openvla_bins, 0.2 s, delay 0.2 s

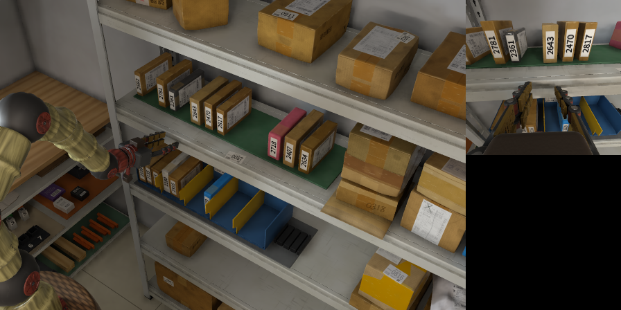R -217 -41 1703, 55 -25 80, 81 39 -43, 48. Base. Camera 1483, 0 -75 -67

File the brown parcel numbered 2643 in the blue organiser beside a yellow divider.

143 104 124 128 129 128 93 128 128 128
